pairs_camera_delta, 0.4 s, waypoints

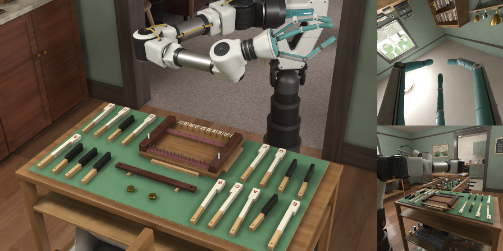R 373 -259 1384, 92 -21 -33, -18 -98 12, 44, tips 0 -28 200, 24 14 199, -24 14 199. Base. Camera 1072, -3 -84 -54

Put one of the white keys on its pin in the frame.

position x=-4 y=+86 z=-10 rotation rx=+40.6 ry=+5.7 rz=-8.0 grip=+1 thumb thumb_x=+0 thumb_y=+0 thumb_z=+0 index index_x=+0 index_y=+0 index_z=+0 middle middle_x=+0 middle_y=+0 middle_z=+0 | base forward=+0 left=-1 turn_left=+0.1
